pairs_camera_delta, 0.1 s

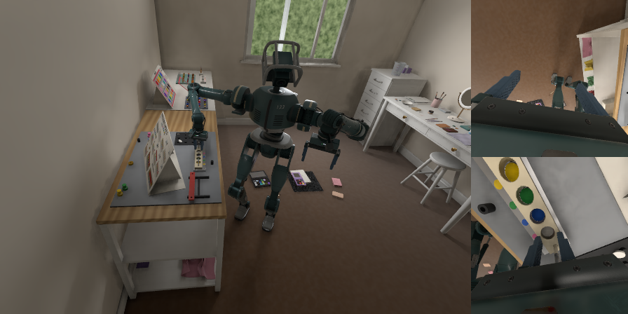R -234 -58 1498, -7 81 59, -99 -14 9, 30. L 354 22 1016, -7 81 59, -92 -29 28, 110. Base. Camera 906, 7 -81 -59

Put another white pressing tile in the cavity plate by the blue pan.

R: position x=-7 y=-25 z=+27 rotation rx=-0.1 ry=+1.9 rz=+1.4 | L: position x=+0 y=+0 z=+0 | base forward=+0 left=+0 turn_left=+0.0
